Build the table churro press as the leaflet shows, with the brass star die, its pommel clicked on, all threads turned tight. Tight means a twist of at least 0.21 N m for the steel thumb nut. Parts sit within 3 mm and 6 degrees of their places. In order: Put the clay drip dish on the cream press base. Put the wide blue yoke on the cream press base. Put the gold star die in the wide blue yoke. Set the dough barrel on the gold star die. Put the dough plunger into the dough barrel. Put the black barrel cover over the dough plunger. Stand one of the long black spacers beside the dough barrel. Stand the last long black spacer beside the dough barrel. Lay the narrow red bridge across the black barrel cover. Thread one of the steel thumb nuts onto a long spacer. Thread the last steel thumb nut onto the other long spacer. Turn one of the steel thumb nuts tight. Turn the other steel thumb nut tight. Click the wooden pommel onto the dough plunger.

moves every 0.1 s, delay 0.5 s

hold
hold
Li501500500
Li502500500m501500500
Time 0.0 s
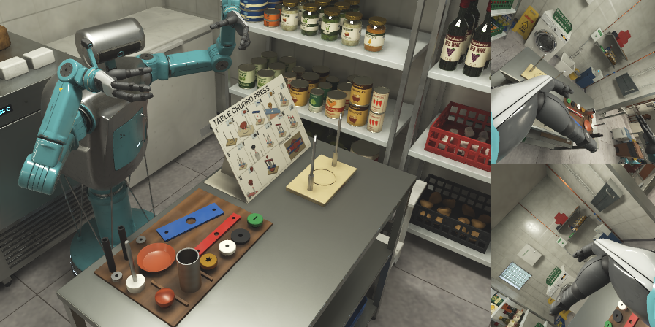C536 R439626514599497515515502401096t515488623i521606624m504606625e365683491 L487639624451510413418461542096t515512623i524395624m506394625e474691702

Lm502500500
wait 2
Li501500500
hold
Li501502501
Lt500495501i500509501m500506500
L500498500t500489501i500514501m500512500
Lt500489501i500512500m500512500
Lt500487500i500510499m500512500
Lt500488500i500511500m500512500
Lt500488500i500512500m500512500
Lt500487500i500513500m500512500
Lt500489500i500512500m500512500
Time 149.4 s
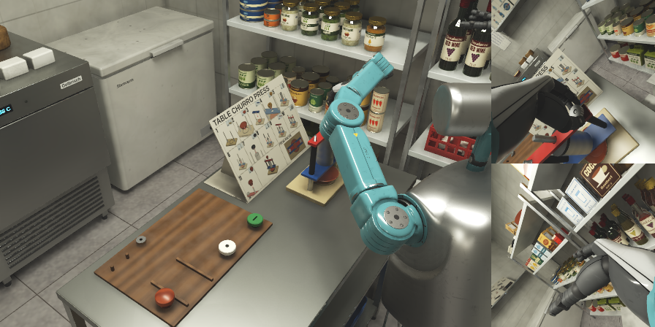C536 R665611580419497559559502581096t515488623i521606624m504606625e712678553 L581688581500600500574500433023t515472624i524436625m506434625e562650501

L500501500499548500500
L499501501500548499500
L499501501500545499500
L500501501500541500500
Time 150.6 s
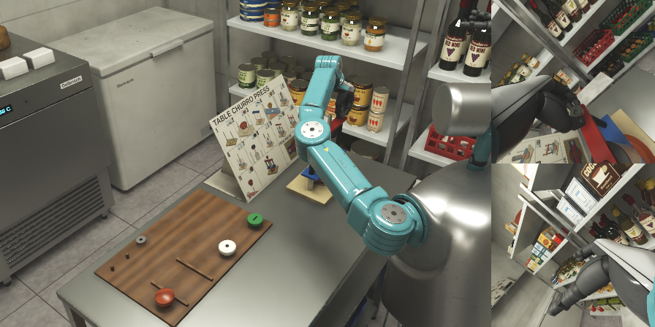C536 R665611580419497559559502581096t515488623i521606624m504606625e712678552 L581688580500600500439500421023t515473624i524436625m506435625e545662498

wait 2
Lt499492498i500503499m500503499
Lt500499500i500501500m500501500
Lt500501500i500499500m500499500
Lt500501500i500498500m500498500
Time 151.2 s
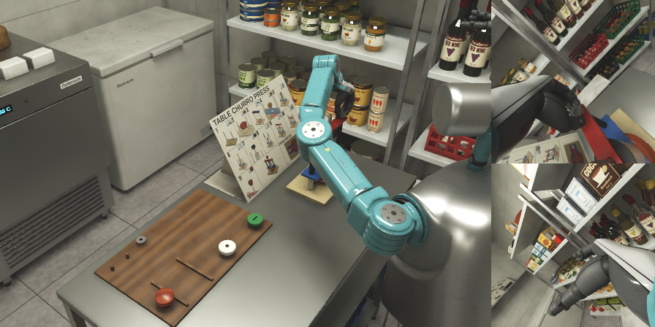C536 R665611580419497559559502581096t515488623i521606624m504606625e712678552 L581688580500600500433500426024t516475625i524436625m506435625e546662499

L500501500t500501500i500497500m500497500
Lt500502500i500497500m500497500
Lt500507500i500492500m500493500
Lt500507499i500492500m500493500
Lt500505500i500493500m500494500
Lt500501500
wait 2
L500496500
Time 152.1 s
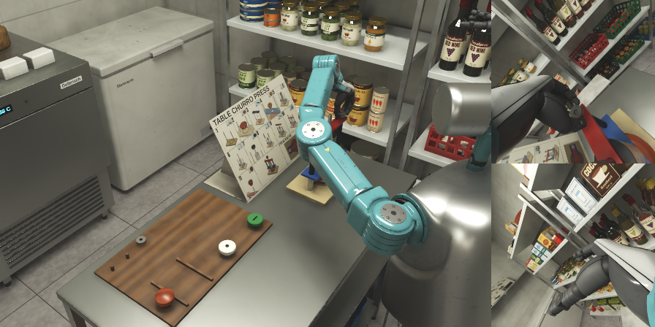C536 R665611580419497559559502581096t515488623i521606624m504606625e712678552 L581689580500600500433500426032t516478625i524432625m506431625e546662499

L500488500
L496482499500500501500
L486481497501499501500
L474485493503498502500
L461491487508496503500
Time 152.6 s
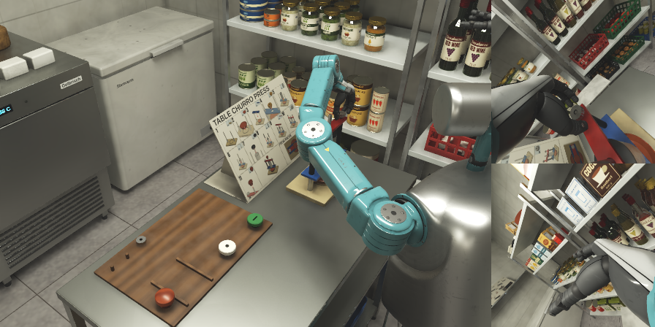C536 R665611580419497559559502581096t515488623i521606624m504606625e712678552 L581689580500600500433500426042t516482625i524425625m506425625e546662499

L454498482513494503500
L453503480515492502500e445515457
L456505480515490501500e452515454
L458507479515489500500e459517454
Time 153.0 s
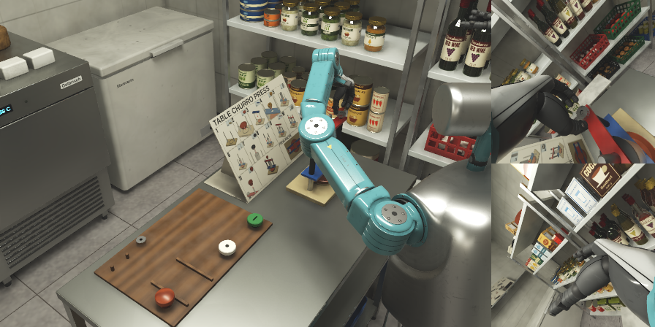C536 R665611580419497559559502581096t515488623i521606624m504606625e712678552 L579682580499600501433500426042t516482625i524425625m506425625e547659499

L458510478512487499500e466517454
L457511476508484498500
L458513475504482498500
L459513474502482497500
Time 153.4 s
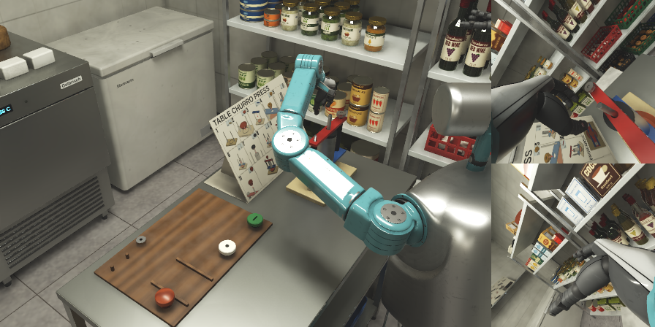C536 R665611580419497559559502581096t515488623i521606624m504606625e712678552 L560680575495598517440511421042t516482625i524425625m506425625e527663486

L459514473501481497500
L459515472501481497500
L460516471501481497500
L461516471501481497500
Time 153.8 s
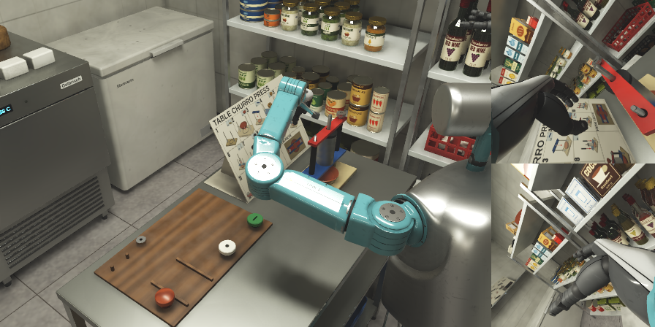C536 R665611580419497559559502581096t515488623i521606624m504606625e712678553 L542684566491594533457526414042t516482625i524425625m506425625e512669467

L461516471501481497500e496503467
L461516471501481497500e498502469
L461516471501481497500e499503470
L462517471501481498500e500503472
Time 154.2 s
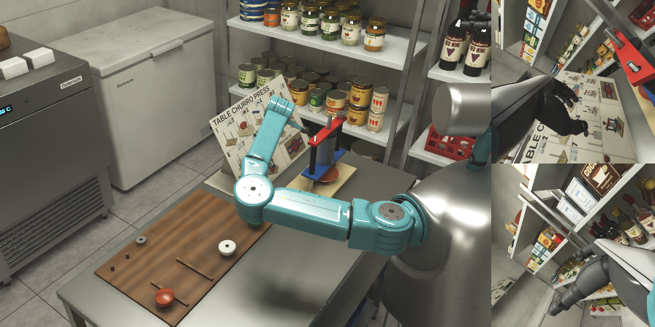C536 R665611580419497559559502581096t515488623i521606624m504606625e712678552 L524690555486594532483530406042t516482625i524425625m506425625e505673451

L461517471502481498500
L461516472502481498500
L460515472502481498500
L460515472502481498500
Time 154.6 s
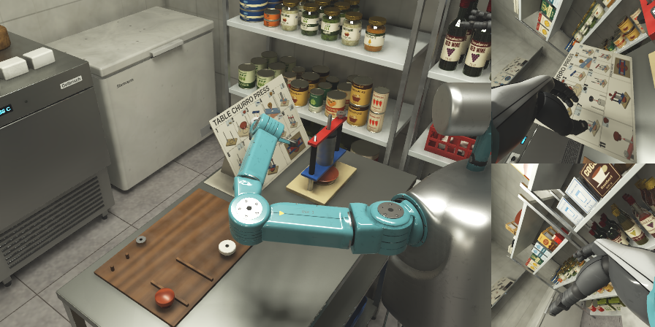C536 R665611580419497559559502581096t515488623i521606624m504606625e712678552 L507697543482594530511532406042t516482625i524425625m506425625e503675437

L459516472503481498500
L459516472503481499500
L460516473503481499500
L460516473503481499500
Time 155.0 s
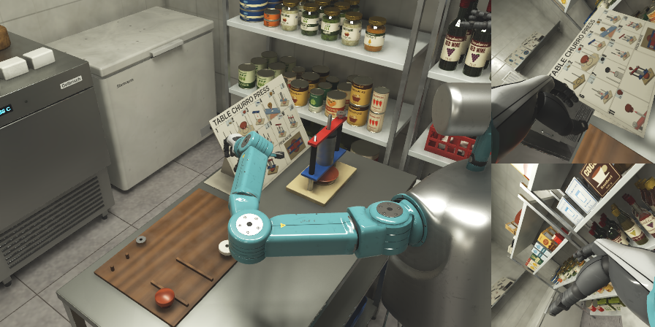C536 R665611580419497559559502581096t515488623i521606624m504606625e712678552 L490704532477594526538533414042t516482625i524425625m506425625e503677425

L459515472502481497500
L460514473501482495500
L461514474499484492500
L462514475497486489500
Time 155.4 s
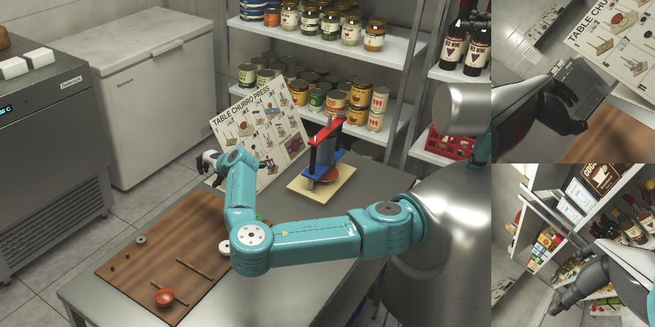C536 R665611580419497559559502581096t515488623i521606624m504606625e712678552 L472710520473593523561535429042t516482625i524425625m506425625e504678418

L462514476496488486500
L461514476494490485500e496500522
L461516476493492486500
L463519476494494489500
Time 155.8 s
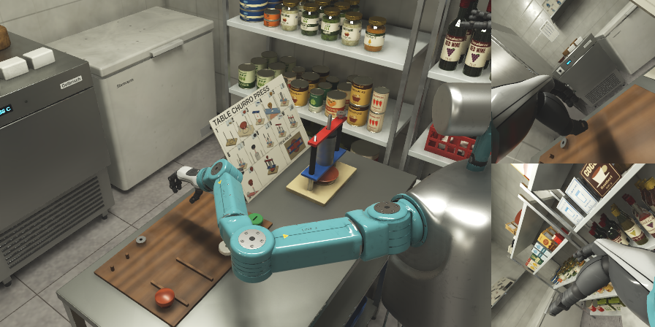C536 R665611580419497559559502581096t515488623i521606624m504606625e712678552 L454717509472594518580533449042t516482625i524425625m506425625e504678416

L468522478495496492500
L478520485
L489515492498499499500
L496508496
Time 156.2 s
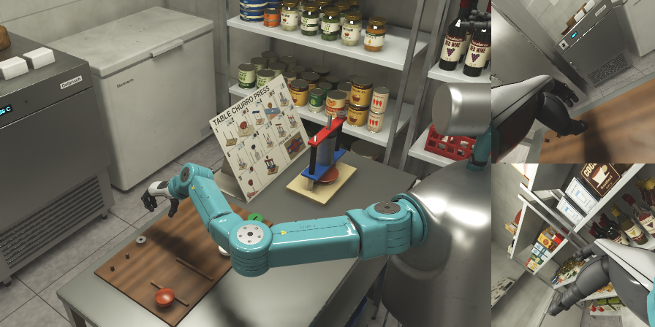C536 R665611580419497559559502581096t515488623i521606624m504606625e712678552 L438723498489599508592514464042t516482625i524425625m506425625e503679422

L498502499
L499500500500500501500
hold
hold
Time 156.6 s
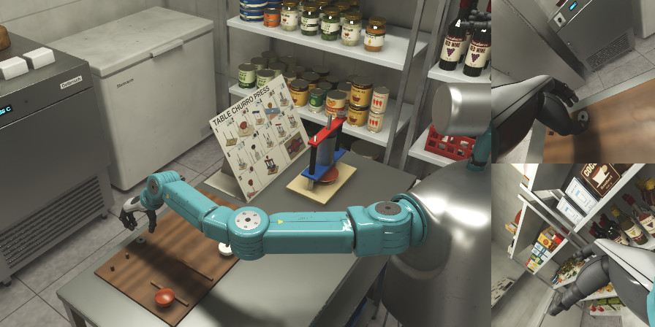C536 R665611580419497559559502581096t515488623i521606624m504606625e712678552 L425731490501600501595499469042t516482625i524425625m506425625e503681434

L500507500
L501514499500500501500
L501516499
L500513499
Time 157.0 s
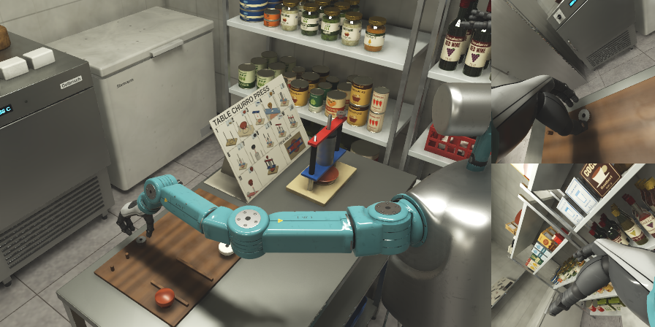C536 R665611580419497559559502581096t515488623i521606624m504606625e712678552 L424733489501600500595499469042t516482625i524425625m506425625e503682435

L500510500
L500507500
L500504500
hold
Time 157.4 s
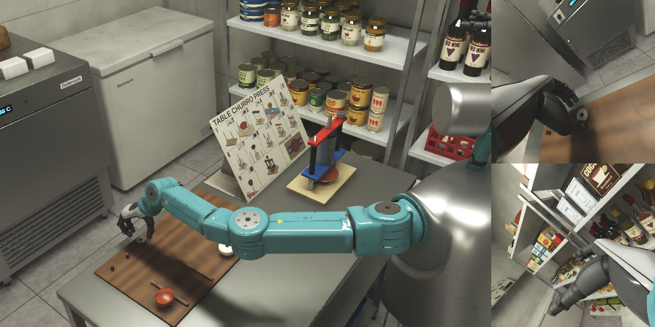C536 R665611580419497559559502581096t515488623i521606624m504606625e712678552 L424736489500600500595500469042t516482625i524425625m506425625e503683435

hold
Lt500496500i500503500m500503500
Lt500494500i500505500m500505500
hold
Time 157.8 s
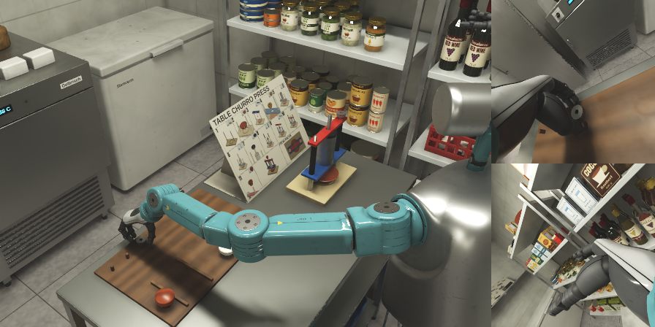C536 R665611580419497559559502581096t515488623i521606624m504606625e712678552 L424741489500600500595500469042t516482625i524425625m506425625e503684435

Lt499495500i500505500m500505500
Lt499495500i500505500m500505500
Li500505500m500505500
Lt500495500i500505500m500505500
Lt500500499i500505500m501500500
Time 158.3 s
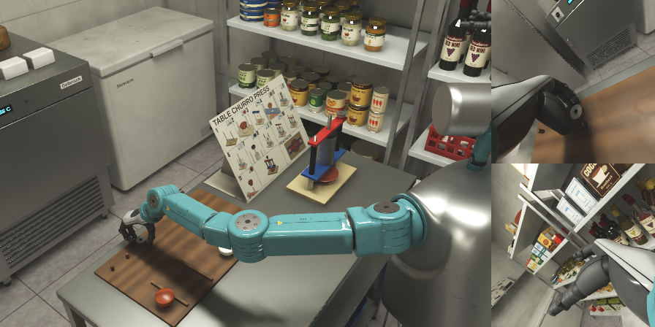C536 R665611580419497559559502581096t515488623i521606624m504606625e712678552 L424741489500600500595500469037t516479625i524427625m506427625e503685435

Lt501495498i499502499m500502499
Lt501490497i499503499m500504498
L500499500t502485496i499504498m499506497
L501491501t501486497m500506498
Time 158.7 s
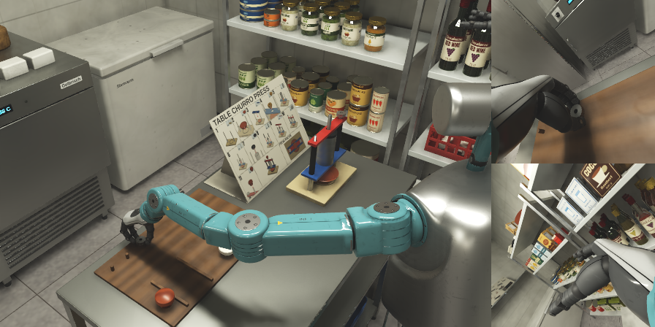C536 R665611580419497559559502581096t515488623i521606624m504606625e712678552 L424741489500600500595500469026t515474625i524433625m506433625e503685435

L505482502t501488497i499506498
L516475507
L528472513500502500500
L538473519500504500500
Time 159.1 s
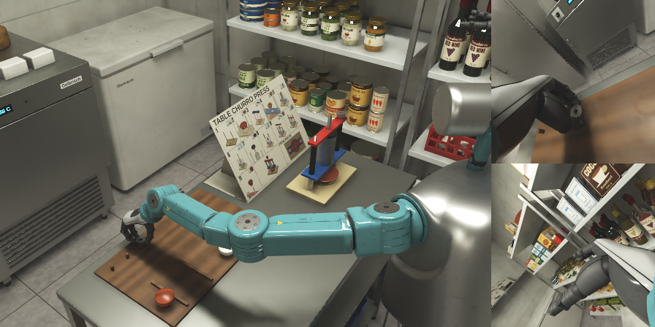C536 R665611580419497559559502581096t515488623i521606624m504606625e712678552 L424741489500600500595500469024t515473624i524434625m506434625e503685435

L544476521500506500500
L547478523500508499500
L548479523500510499500e501492490
L548479523500512499500e501492493
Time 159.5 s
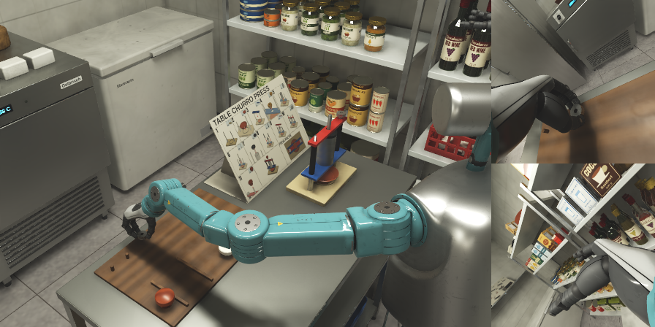C536 R665611580419497559559502581096t515488623i521606624m504606625e712678552 L427735490500600500595500469023t515471624i524434625m507434625e503682431

L548479523500513499500
L548479523500513499500
L548479523500513499500
L548479523500513499500
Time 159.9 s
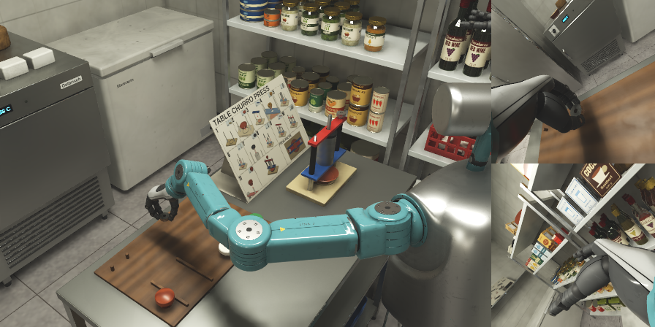C536 R665611580419497559559502581096t515488623i521606624m504606625e712678552 L445724498499600500592501461023t516471624i524434625m507434625e503679424

L548479523500512499500
L548479523499512499500
L547479523499513499500e498494519
L548480523500513499500e499492521
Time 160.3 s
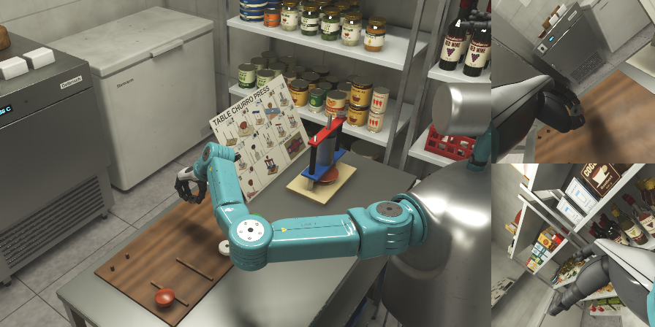C536 R665611580419497559559502581096t515488623i521606624m504606625e712678552 L465715507499600500584501446023t516471624i524434625m507434625e503677422

L548480523500512500500
L548479523500512500500
L548480523500513499500t500489497
L547480523500513499500
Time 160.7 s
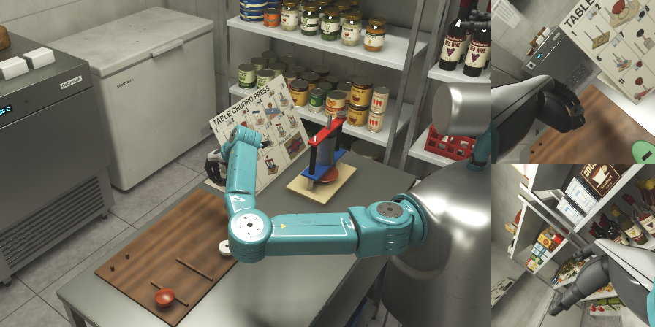C536 R665611580419497559559502581096t515488623i521606624m504606625e712678552 L486706516499600500573501432023t516471624i524434625m507434625e503676427

L547480523500512500500
L548480523500512500500e508488535
L548480523500511500500e510485534
L547480523500510500500e513483535
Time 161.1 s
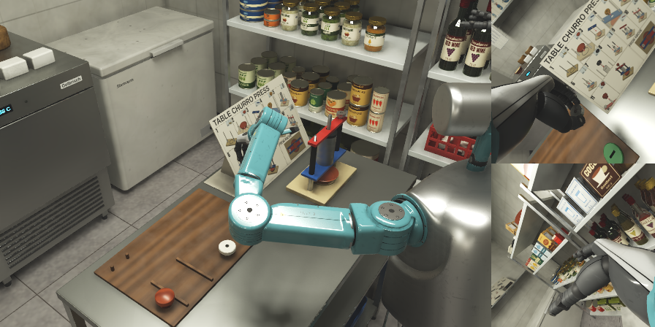C536 R665611580419497559559502581096t515488623i521606624m504606625e712678552 L504699524499600500561501421023t516471624i524434625m507434625e503673438

L547481523500508499500e516486537
L545485521500505499500e518488536
L539491518501503500500
L527500513
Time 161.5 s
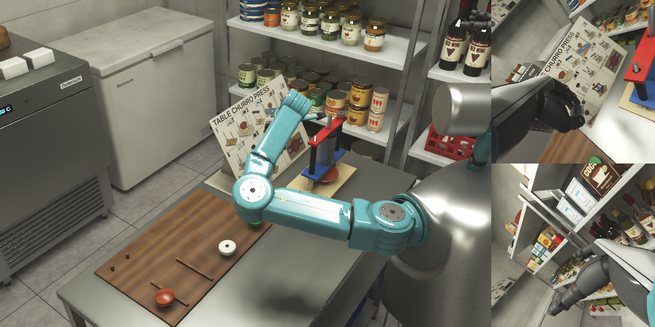C536 R665611580419497559559502581096t515488623i521606624m504606625e712678552 L527689534500600500543500410023t515472624i524434625m507434625e506669452

L515507508
L506507503
hold
hold
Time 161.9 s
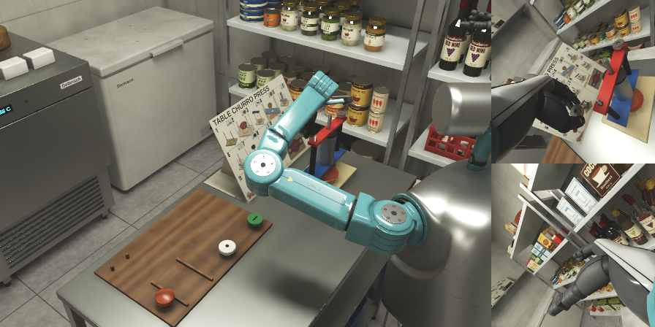C536 R665611580419497559559502581096t515488623i521606624m504606625e712678552 L547682543500600500533500405023t515472624i524434625m507434625e513663467

hold
L500504500499500500500
L500508499
L500510499
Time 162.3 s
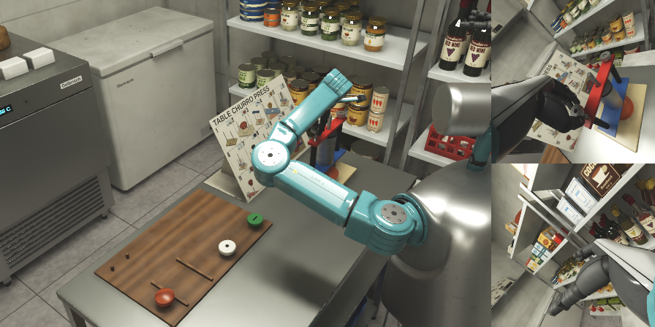C536 R665611580419497559559502581096t515488623i521606624m504606625e712678552 L555683547500600501531501405023t515472624i524434625m507434625e516662473

L500509500
L500508500
L500506500
L500504500
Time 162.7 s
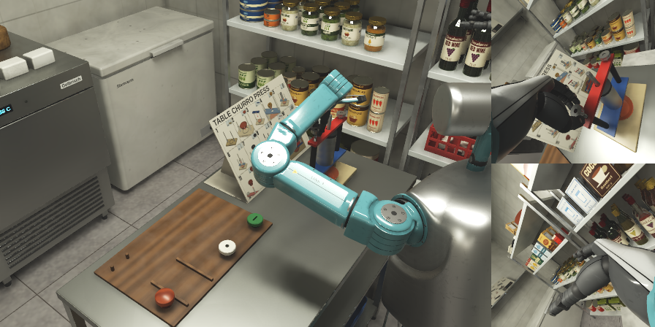C536 R665611580419497559559502581096t515488623i521606624m504606625e712678552 L555684546500600500531500405023t515472624i524434625m507434625e516662473

hold
hold
L500500500499508499500
L500500500499517499500
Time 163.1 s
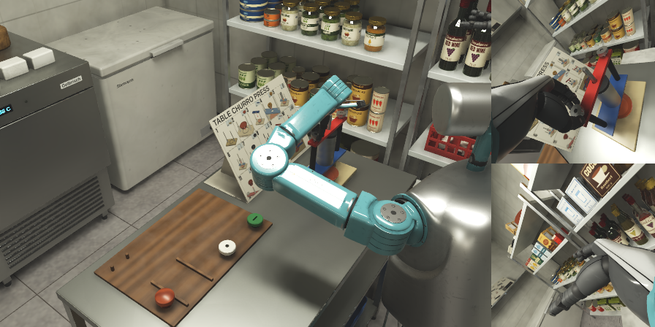C536 R665611580419497559559502581096t515488623i521606624m504606625e712678552 L555688546500600500532500405023t515472624i524434625m507434625e516665473

L500501500500528500500
L500501500500536500500
L500501500500542500500e495510493
L501500500500546500500
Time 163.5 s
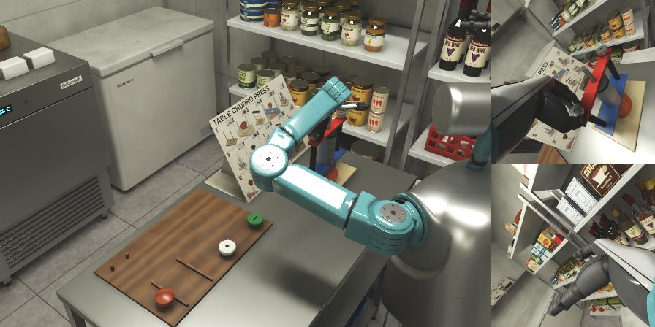C536 R665611580419497559559502581096t515488623i521606624m504606625e712678552 L555688546500600500530500405023t515472624i524434625m507434625e516665473

L501500500500548500500
L501501500500548500500
L501500500500545500500
L501500500500541500500
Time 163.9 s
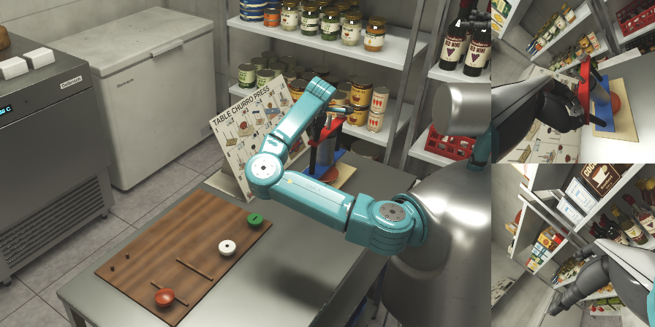C536 R665611580419497559559502581096t515488623i521606624m504606625e712678552 L555688546500600499487499401023t515472624i524434625m506434625e513669469

L501500500500532500500t499488497i500504499
L501500500500523501500
L501500499499513501500
hold
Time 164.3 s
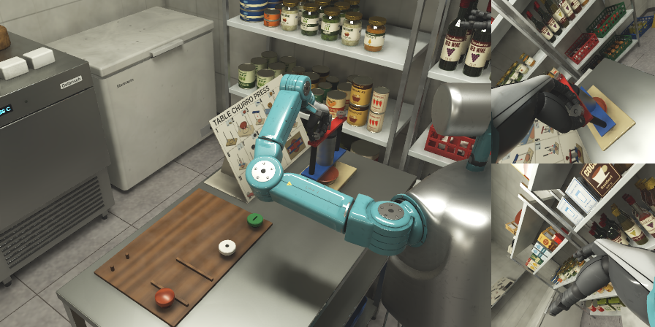C536 R665611580419497559559502581096t515488623i521606624m504606625e712678552 L555688546500600500427500431023t515472624i524435625m506434625e514673472

hold
L501500500t500490498i500503500m500504499
Lt500497500i500501500m500501500e499496498
Lt500501500i500499500m500499500
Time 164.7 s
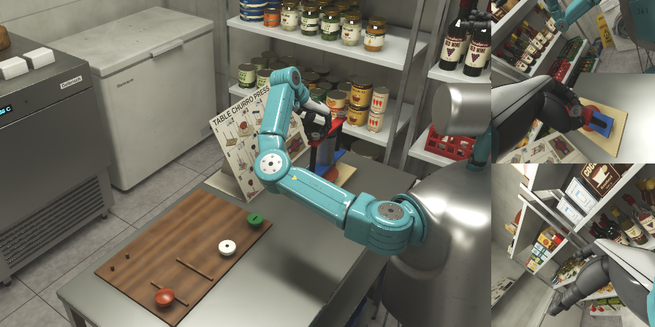C536 R665611580419497559559502581096t515488623i521606624m504606625e712678552 L555688546500600500405500467023t514473624i524435625m506435625e520673480

Lt500501500i500498500m500498500
Lt500501500i500497500m500498500
Lt500502500i500497500m500497500
Lt501505500i500494500m500494500
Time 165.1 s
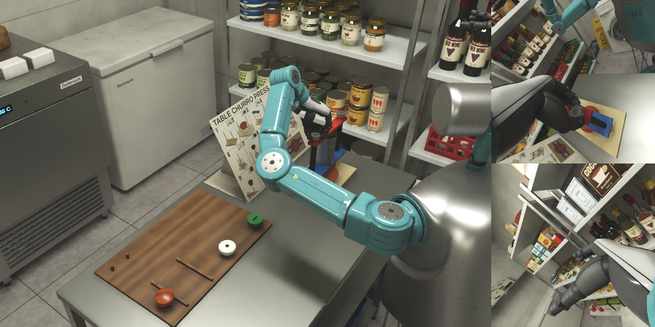C536 R665611580419497559559502581096t515488623i521606624m504606625e712678552 L555688546500600499405500469023t514473624i524436625m506435625e521673481

Lt501506499i500494500m500494500
Li500495500m500495500
Lt501502500
L500499500i499498500
L500494500
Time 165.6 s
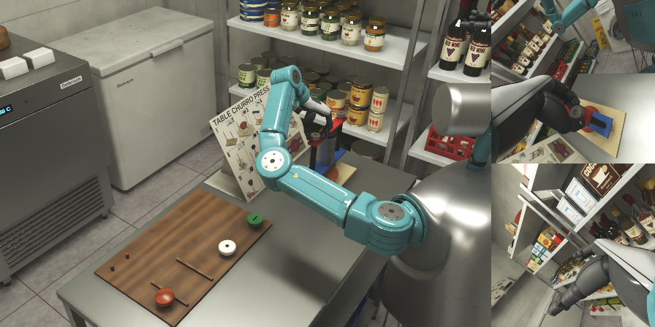C536 R665611580419497559559502581096t515488623i521606624m504606625e712678553 L555688546500600499405499469029t514476624i524432625m506432625e520671480

L500488500
L500485500
L500487500
L499492500
